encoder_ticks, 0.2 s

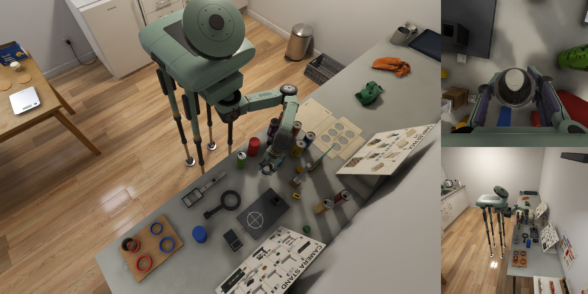R joints -75 85 76 136 79 89 18, 564 -12 75, 5 -25 -97, -98 -18 0, 51. Torso joints 612. Base. Camera 792 -505 1167, -39 31 -87, 64 77 -1
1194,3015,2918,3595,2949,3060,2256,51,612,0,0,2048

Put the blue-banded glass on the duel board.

1201,3034,2878,3584,2908,3074,2251,46,612,0,0,2048
